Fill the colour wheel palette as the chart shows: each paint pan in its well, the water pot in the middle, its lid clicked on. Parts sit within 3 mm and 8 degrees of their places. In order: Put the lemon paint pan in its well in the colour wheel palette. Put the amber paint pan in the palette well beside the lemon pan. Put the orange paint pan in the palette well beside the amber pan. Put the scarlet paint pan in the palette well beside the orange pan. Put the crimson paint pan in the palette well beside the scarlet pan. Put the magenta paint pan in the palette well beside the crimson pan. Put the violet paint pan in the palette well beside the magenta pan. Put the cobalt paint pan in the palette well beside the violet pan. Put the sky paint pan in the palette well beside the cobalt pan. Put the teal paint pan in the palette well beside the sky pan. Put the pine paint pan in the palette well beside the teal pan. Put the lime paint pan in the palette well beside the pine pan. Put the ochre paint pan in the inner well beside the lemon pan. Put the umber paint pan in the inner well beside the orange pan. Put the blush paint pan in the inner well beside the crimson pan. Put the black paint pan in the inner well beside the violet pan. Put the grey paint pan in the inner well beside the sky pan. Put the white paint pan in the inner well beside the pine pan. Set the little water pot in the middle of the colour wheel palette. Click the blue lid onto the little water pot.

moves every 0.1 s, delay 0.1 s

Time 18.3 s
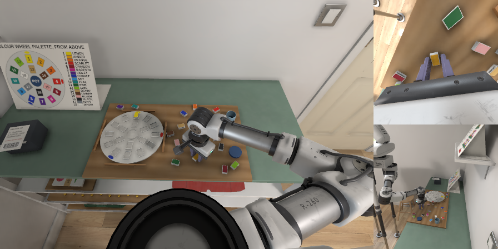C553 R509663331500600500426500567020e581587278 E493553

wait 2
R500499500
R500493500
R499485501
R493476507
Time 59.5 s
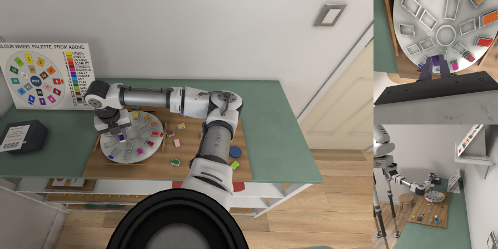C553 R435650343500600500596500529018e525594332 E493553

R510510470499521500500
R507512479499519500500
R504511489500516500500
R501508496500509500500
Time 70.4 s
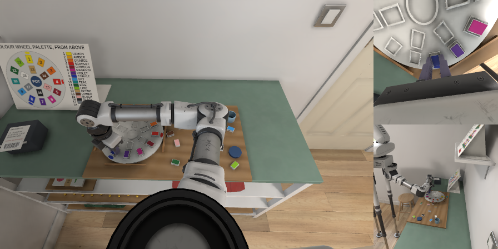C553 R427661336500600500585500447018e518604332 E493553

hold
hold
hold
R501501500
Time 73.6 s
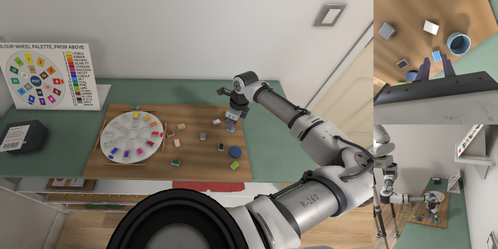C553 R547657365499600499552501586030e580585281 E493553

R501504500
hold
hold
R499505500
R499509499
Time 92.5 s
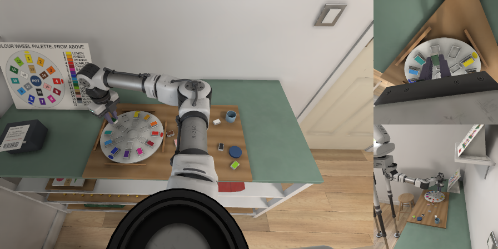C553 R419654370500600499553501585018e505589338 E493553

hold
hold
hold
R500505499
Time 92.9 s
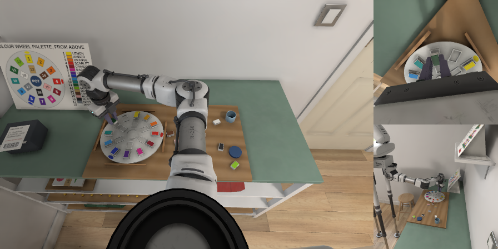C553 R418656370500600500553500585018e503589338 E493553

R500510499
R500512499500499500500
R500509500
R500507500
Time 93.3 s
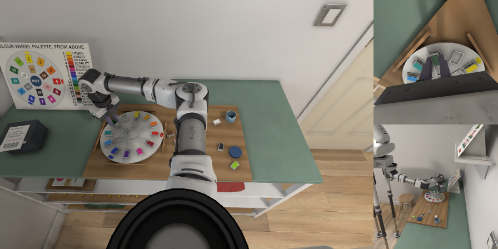C553 R418659370500600500553500585018e503591337 E493553

R501505501
R501504500
hold
hold
R500501500500500500515
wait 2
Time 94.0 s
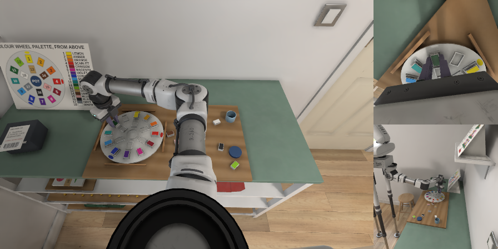C553 R418661370500600500553500585018e503592337 E493553

hold
hold
hold
R500496500
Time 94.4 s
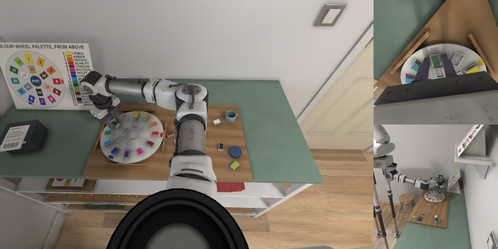C553 R418661370500600500553500585033e503592337 E493553

R501489500
R508483497500499500500
R521480492500496500500
R535483487500492500500e537488497
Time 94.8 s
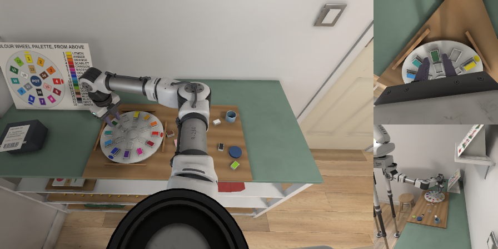C553 R420656369500600500552500586033e505591337 E493553

R546489483500488499500
R552495480500485499500
R555499479499485500500
R555500479499485500500e555498479
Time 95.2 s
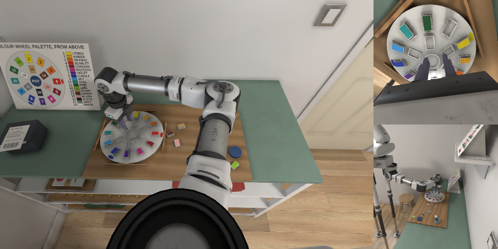C553 R439652362500600501536499593033e523587334 E493553

R555501479500485500500e553494476
R554500479500484499500
R555500479499484499500
R554500479499485499500
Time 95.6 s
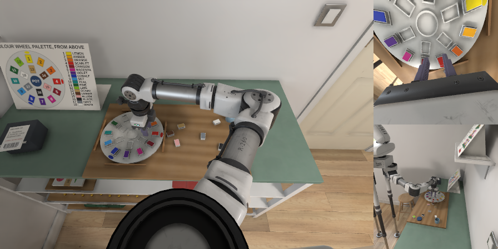C553 R461652354500600501515499599033e544586325 E493553

R554500479500485500500e545494462
R554500479500485500500e543490459
R554500480500485500500
R554500480499485499500
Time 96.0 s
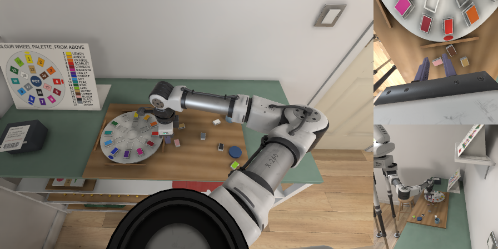C553 R483652346499600501494499600033e563584309 E493553

R554500480499485499500
R554500479500485499500e531488447
R554500479500485500500e528488443
R554500479500485500500e523487443
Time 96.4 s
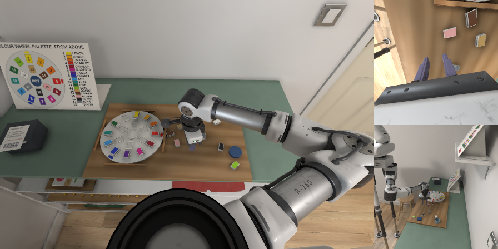C553 R505652337500600500473500596033e578580288 E493553

R554500480500485500500
R554500480500484499500
R554499480500484499500
R550504480500485500500e505491449
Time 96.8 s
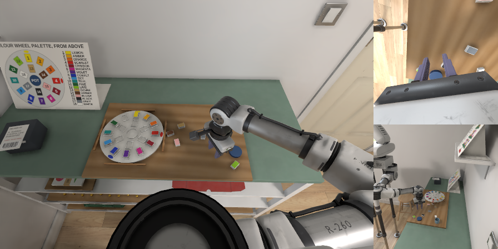C553 R527651329500600500453500588033e586575264 E493553

R546509482500485500500e502494456
R535513487500486500500e500498470
R521515493500489499500
R509513497500493499500
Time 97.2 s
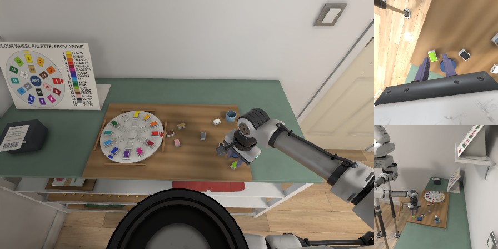C553 R544655323499600500436499577033e587573246 E493553

R503507499
R501502500
hold
hold
R500505500500499500500
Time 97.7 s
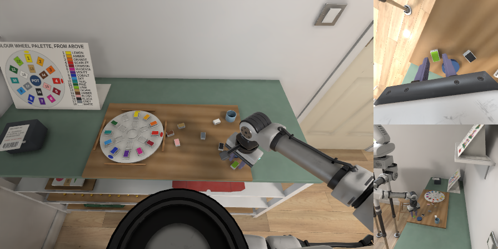C553 R545657322500600500433500574033e587574245 E493553

R500510500
R499511500
R500509500
hold
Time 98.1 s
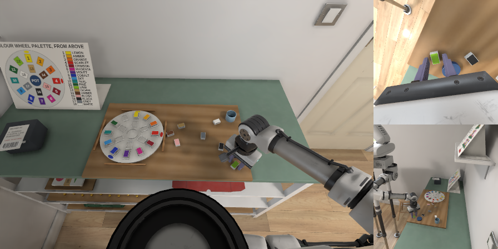C553 R545661322500600500432500574033e587575245 E493553

hold
hold
R500500500500500500467
hold
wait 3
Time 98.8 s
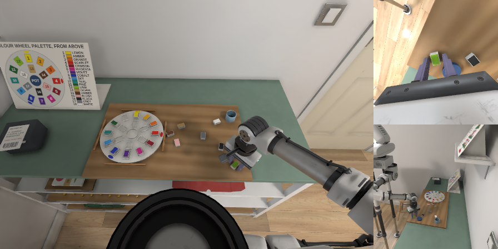C553 R545662322500600500432500574028e587576245 E493553

hold
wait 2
R500496500
R500489500
R495481502500503500500
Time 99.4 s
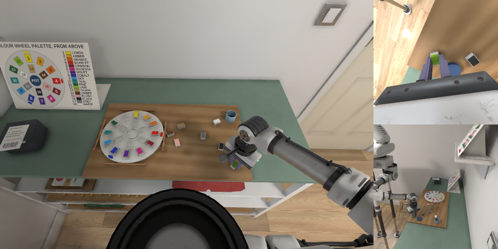C553 R545661322500600500432500574018e587576245 E493553

R486473506500508500500
R474474513500514500500
R461481519499518500500e499497540
R453490523499520501500e495502553
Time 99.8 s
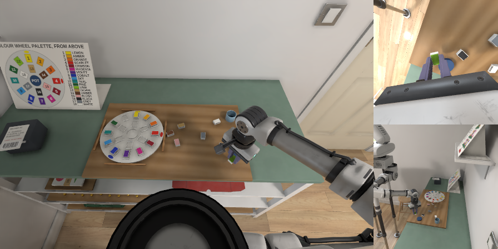C553 R540652325500600501440500580018e587572249 E493553

R449496525500521501500
R449499525500521501500
R449500524500521500500
R449501524500521500500
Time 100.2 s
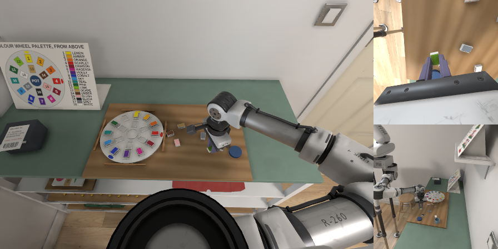C553 R520649334500600500466500594018e584575271 E493553

R449501525500521500500e476508555
R450500525500521500500e472507553
R450500525501521500500e468507551
R449501525501521501500e466510547
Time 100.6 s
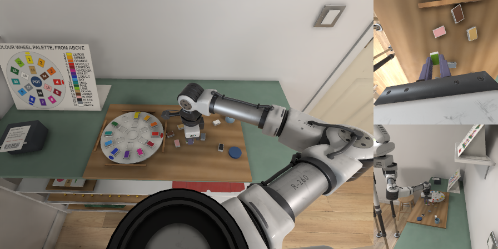C553 R500651344500600499494501600018e575580294 E493553

R449500525500521501500e463506545
R450499525500521501500e460505542
R450499525500521500500
R450500525500521500500
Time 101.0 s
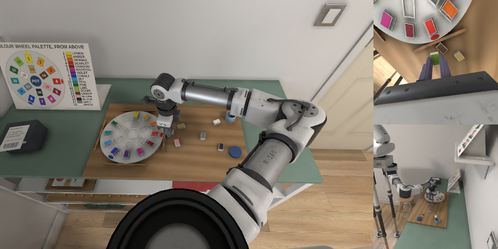C553 R479650354500600500524500597018e560582313 E493553

R449500525501521500500
R449500525501521500500e453504529
R449500525501520500500e451503526
R449500525500520501500e449503523
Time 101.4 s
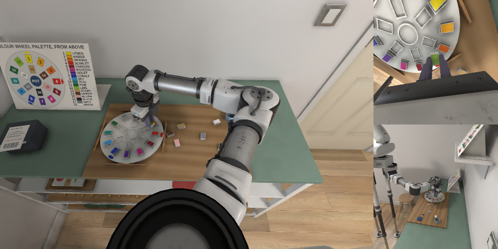C553 R458650364501600500551500586018e541584327 E493553

R449500525500521501500e450501519
R452503524501521501500
R457506522501521500500
R467510517501519500500
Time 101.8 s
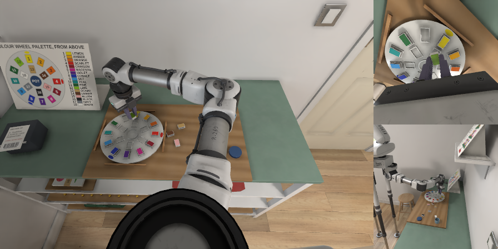C553 R438650374500600499574500567018e520585335 E493553

R479513511501517501500
R490512506501512501500
hold
hold
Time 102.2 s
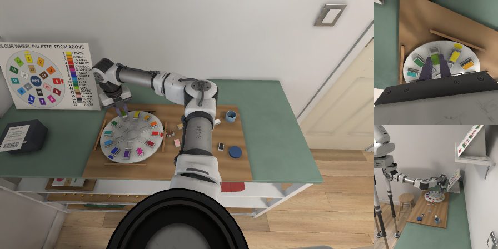C553 R428655379500600500588500548018e509589337 E493553

R501500500500500500500
hold
R500500500
R500501500
R500505499
R501509499
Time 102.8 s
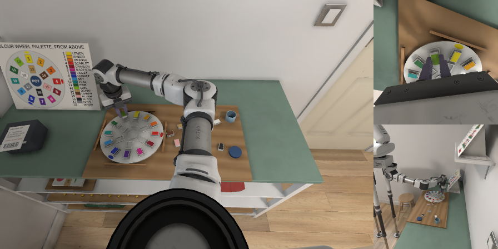C553 R428656379500600500588500547018e508589337 E493553

R500510500e499501500
R500509500
R499507499
R499506499
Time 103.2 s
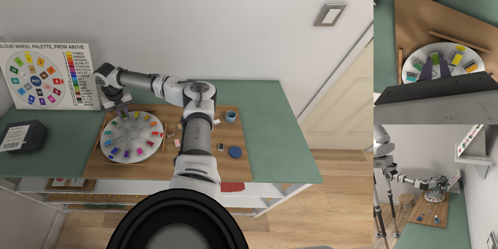C553 R428659379500600500588500547018e508590337 E493553

hold
hold
R499502500500500500515
hold
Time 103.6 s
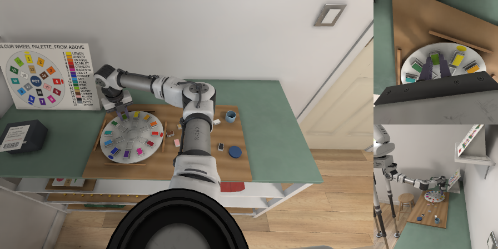C553 R428660379500600500588500547018e508591337 E493553

hold
hold
hold
hold
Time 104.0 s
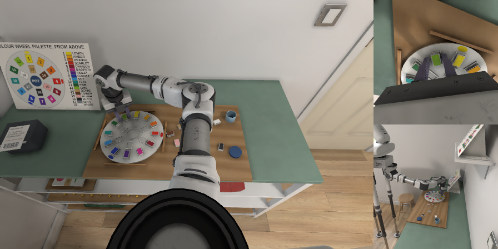C553 R427661379501600500588499547033e508591337 E493553

R500499500
R500496500
R501491500500502500500
R505485499500508500500
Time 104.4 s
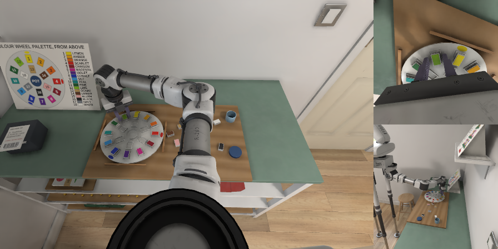C553 R427660379500600500588500547033e508591337 E493553

R510482498500514500500
R519485497500518500500
R526489496499520501500e526496496
R531493495499521500500e530496494
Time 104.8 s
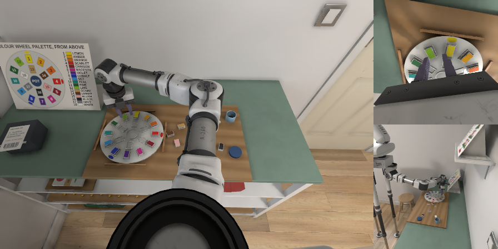C553 R433654378500600500596500528033e512588337 E493553

R532496495500521500500e529499493
R531499494500521500500e530501491
R531499494500521500500e529502490
R532500495499521500500e529501489
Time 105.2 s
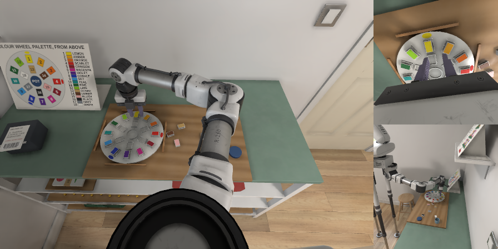C553 R446652376500600500600500499033e525588334 E493553

R532500495499520500500
R532500495500520500500
R532499495500521500500
R532500495500521500500
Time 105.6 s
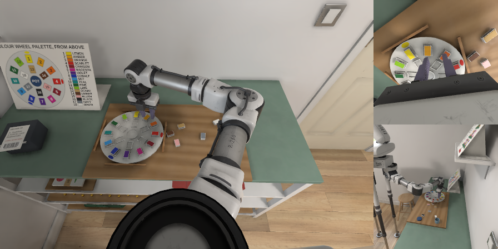C553 R459652374500600501595500470033e536589329 E493553

R532500495499521500500e524500486
R531500494499520500500e524499485
R532499495500520500500e525500483
R532500494500520500500e523502483
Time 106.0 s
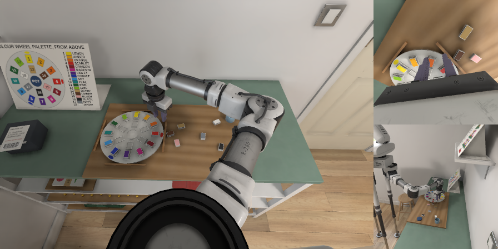C553 R471652372500600500583500444033e547589323 E493553

R532501495500521500500e523501482
R531503495499521500500
R530505495500521500500
R527509496500521500500
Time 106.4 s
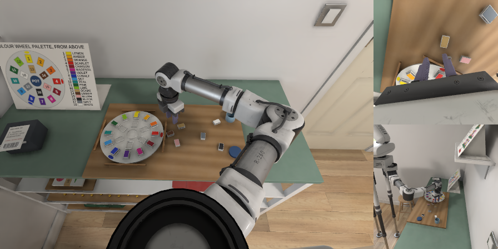C553 R484652370500600500562500422033e556590315 E493553

R522512497500520500500
R514513498499519500500
R506511499500518500500
R502506500500512500500
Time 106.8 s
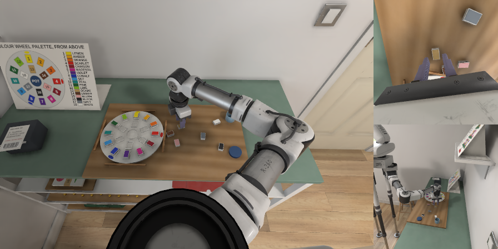C553 R492657368500600500538500408033e561594309 E493553

R500502500
Re500496501
hold
hold
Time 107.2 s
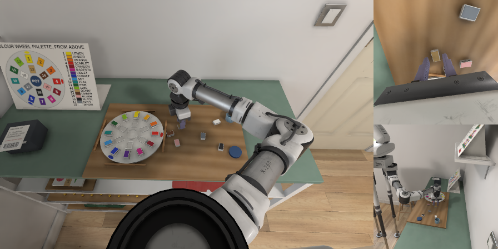C553 R492658368500600500531500405033e561595309 E493553

R500505500
R501510500500499500500
R501512500
R501509500
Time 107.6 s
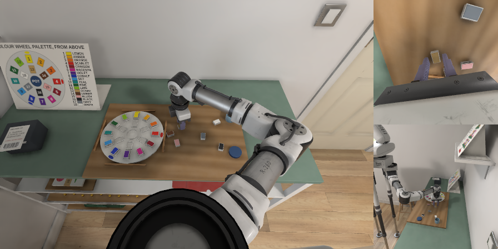C553 R493661368500600500532500405033e561596309 E493553

R500505500
hold
hold
R500500500500500500467
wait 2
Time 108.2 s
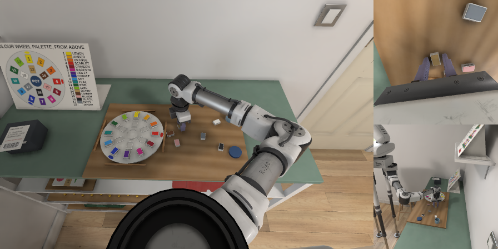C553 R493663368500600500532500405033e561597308 E493553

hold
hold
hold
R499499500
R499495500
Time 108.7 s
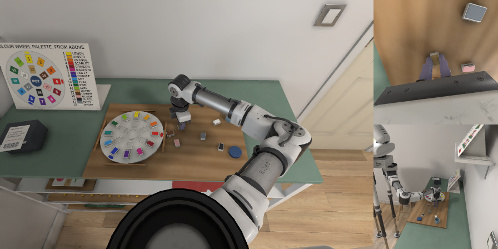C553 R493663368500600500532500405018e561597308 E493553

R499490500500499500500
R497482500500495500500
R493477500500490500500
R483477501500484499500e492483513
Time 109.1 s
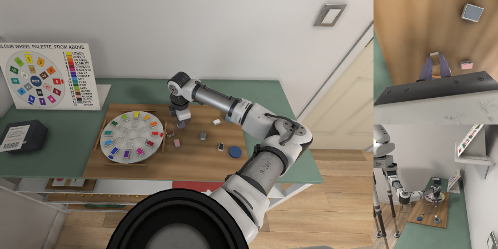C553 R492659368500600500534500406018e561596309 E493553

R473481501500481499500
R466488502500480500500
R464493502500479500500
R463497502500479500500
